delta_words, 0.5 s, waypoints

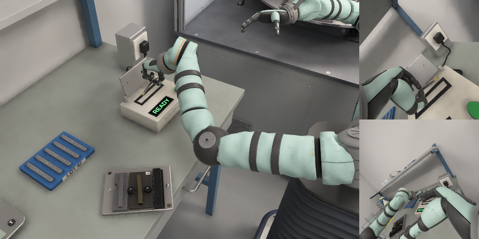R 237 477 857, -43 16 -89, -90 3 44, 81, tips 13 -10 103, 18 89 104, 3 90 105. L -91 644 819, -14 99 8, 85 16 -50, 0, tips 15 -31 90, 15 -48 91, 5 -38 55. Camera 743, 0 70 71, 100 0 0

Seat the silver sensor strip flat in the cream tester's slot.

R right 0 tipaway 0 L left 6 down 17 away 1 tipnear 1 cw 3 tipleft 1 open 1t500497499i500503499m500501501
